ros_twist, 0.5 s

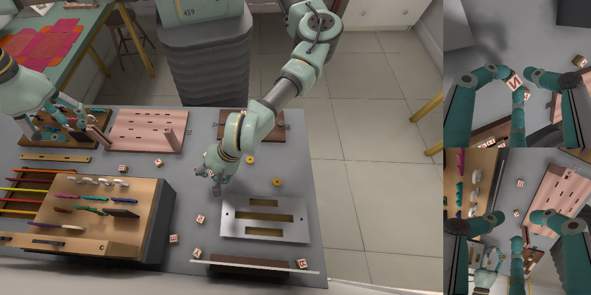R 480 -361 280, 0 0 -100, -90 43 0, 38, tips 0 -27 146, 24 13 147, -23 13 147. L 569 -69 70, -9 -37 -93, 17 -92 35, 23, tips 0 18 145, 18 -9 146, -19 -9 146. Base. Camera 812 -42 640, -49 3 -87, 18 98 -7

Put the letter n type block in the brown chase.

right_twist: {linear: {x: 0.000, y: 0.000, z: 0.000}, angular: {x: 0.00, y: 0.00, z: 0.00}}
right_gripper: {position: 0.038}
right_thumb: {thumb_x: 0.000, thumb_y: 0.000, thumb_z: 0.000}
right_index: {index_x: 0.000, index_y: 0.000, index_z: 0.000}
right_middle: {middle_x: 0.000, middle_y: 0.000, middle_z: 0.000}
left_twist: {linear: {x: -0.115, y: 0.054, z: 0.003}, angular: {x: 0.63, y: 0.26, z: 1.44}}
left_gripper: {position: 0.008}
left_thumb: {thumb_x: 0.000, thumb_y: 0.000, thumb_z: 0.000}
left_index: {index_x: 0.000, index_y: 0.000, index_z: 0.000}
left_middle: {middle_x: 0.000, middle_y: 0.000, middle_z: 0.000}
cmd_vel: {linear: {x: 0.000, y: 0.000}, angular: {z: 0.000}}
